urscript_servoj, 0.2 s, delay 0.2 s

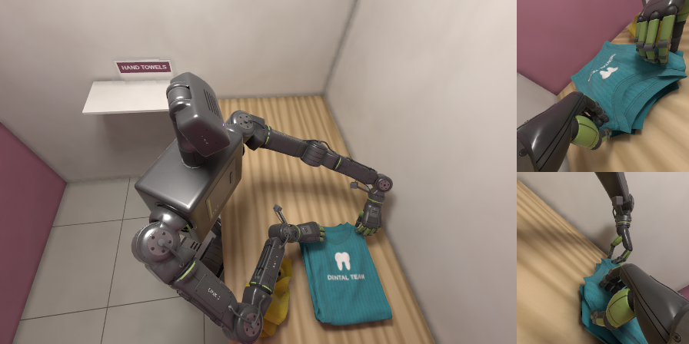R joints 58 13 -96 103 5 -58 71, 419 138 63, 23 20 -95, 73 61 31, 46, tips 15 16 125, 21 77 126, 4 77 125, -13 78 122, -28 80 109. L joints 62 27 -48 31 96 -79 -84, 599 258 63, -3 -9 -100, -25 96 -8, 10, tips 15 -35 124, 21 -60 125, 4 -61 125, -12 -60 121, -28 -61 109. Torso joints 464. Base. Camera 309 -303 1020, -18 54 -82, 91 42 7
servoj([1.0064, 0.2188, -1.6733, 1.7936, 0.0901, -1.0060, 1.2448]) # right
rq_move(132) # right
set_thumb([0.015, 0.016, 0.125]) # right
set_index([0.021, 0.077, 0.126]) # right
set_middle([0.004, 0.077, 0.125]) # right
set_ring([-0.013, 0.078, 0.122]) # right
set_little([-0.028, 0.080, 0.109]) # right
servoj([1.0887, 0.4716, -0.8431, 0.5445, 1.6767, -1.3729, -1.4705]) # left
rq_move(229) # left
set_thumb([0.015, -0.035, 0.124]) # left
set_index([0.021, -0.060, 0.125]) # left
set_middle([0.004, -0.061, 0.125]) # left
set_ring([-0.012, -0.060, 0.121]) # left
set_little([-0.028, -0.061, 0.109]) # left
set_torso([0.464])
set_base([0.000, 0.000, 0.0000])

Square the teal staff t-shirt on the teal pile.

servoj([1.0047, 0.2192, -1.6736, 1.7926, 0.0856, -1.0039, 1.2461]) # right
rq_move(136) # right
set_thumb([0.014, 0.018, 0.125]) # right
set_index([0.021, 0.078, 0.126]) # right
servoj([1.0911, 0.4744, -0.8399, 0.5346, 1.6774, -1.3796, -1.4815]) # left
rq_move(185) # left
set_thumb([0.015, -0.025, 0.124]) # left
set_index([0.021, -0.068, 0.125]) # left
set_middle([0.004, -0.068, 0.125]) # left
set_ring([-0.012, -0.069, 0.121]) # left
set_little([-0.028, -0.071, 0.109]) # left
set_base([0.000, 0.000, 0.0003])
